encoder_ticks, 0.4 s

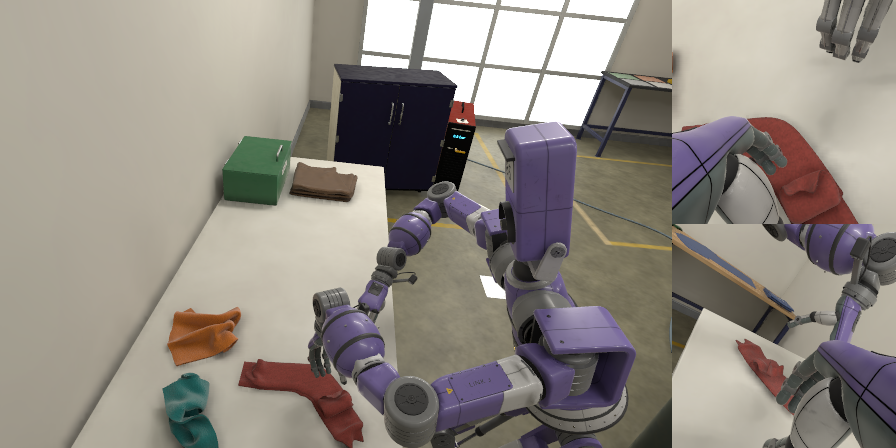R joints 96 74 -98 126 94 -16 -30, 401 -120 83, 15 31 -94, 40 85 34, 36, tips 15 21 124, 21 72 125, 4 72 125, -13 72 122. L joints 105 23 -83 87 78 -90 7, 489 59 104, -32 48 -82, -46 68 58, 75, tips 15 -2 124, 21 -92 125, 4 -92 125, -12 -92 122. Torso joints 417. Base. Camera 531 742 991, -1 -84 -54, -99 -5 9
3142,2889,929,3482,3119,1871,1703,36,15,21,124,21,72,125,4,72,125,-13,72,122,3241,2311,1108,3041,2936,1022,2126,75,15,-2,124,21,-92,125,4,-92,125,-12,-92,122,417,0,0,2048

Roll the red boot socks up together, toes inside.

3143,2888,928,3483,3114,1870,1708,36,15,21,124,20,73,126,4,72,125,-13,73,122,3184,2471,1168,3229,2896,1160,2143,75,15,-1,124,21,-92,125,4,-92,125,-12,-92,122,417,0,0,2048
